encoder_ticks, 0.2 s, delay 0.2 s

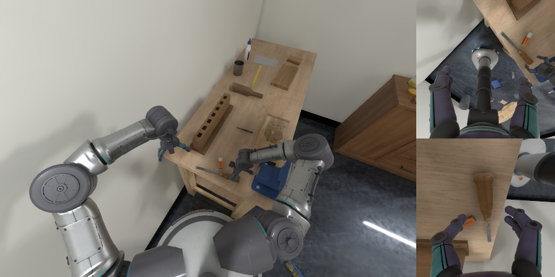R joints 113 54 31 121 -101 -40 -80, 279 -216 76, 8 12 -99, -81 58 0, 50, tips 0 -31 96, 8 30 97, -8 30 97. L joints 126 12 72 86 126 85 -24, 326 14 316, 0 0 -100, 0 -100 0, 83, tips 0 50 96, 8 -49 97, -8 -49 97. Torso joints 455. Camera 48 -21 801, 52 -16 -84, -29 -96 0
3334,2665,2396,3421,894,1588,1138,50,0,-31,96,8,30,97,-8,30,97,3487,2182,2865,3022,3485,3012,1778,83,0,50,96,8,-49,97,-8,-49,97,455

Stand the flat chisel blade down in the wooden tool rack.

3273,2631,2402,3379,863,1627,1165,25,0,-21,95,8,22,96,-8,22,96,3487,2182,2865,3022,3486,3012,1778,83,0,50,96,8,-49,97,-8,-49,97,455
